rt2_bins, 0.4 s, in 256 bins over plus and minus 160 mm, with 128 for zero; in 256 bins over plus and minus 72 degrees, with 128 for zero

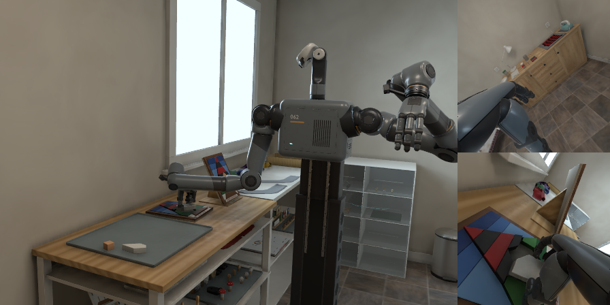R 122 -605 42, 1 -1 -100, -100 4 -1, 24, tips 17 19 108, 26 73 109, 6 45 65, -13 42 58. L 480 371 476, 0 0 -100, -100 0 0, 96, tips 17 13 122, 29 -106 123, 6 -107 125, -18 -107 121. Base. Camera 1663 438 603, -87 -46 -15, -47 88 3

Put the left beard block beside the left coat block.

0 128 128 124 128 128 128 232 128 129 128 128 128 128 128 128 128 128 128 128 128 128 128 128 128 128 0 128 128 128 128 128 128 128 128 128 128 128 128 128 128 128
